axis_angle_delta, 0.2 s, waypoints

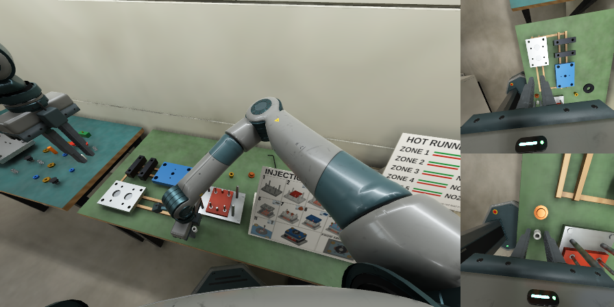R 335 119 879, 0 0 -100, 94 -33 0, 36. L 477 397 1198, 0 0 -100, 94 -33 0, 17. Base. Camera 134 -4 1542, 67 -7 -74, -10 -100 0

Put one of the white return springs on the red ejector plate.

right gripper: 0.0
left position: 0.0 0.0 0.0
base: 0.0 0.0 0.0
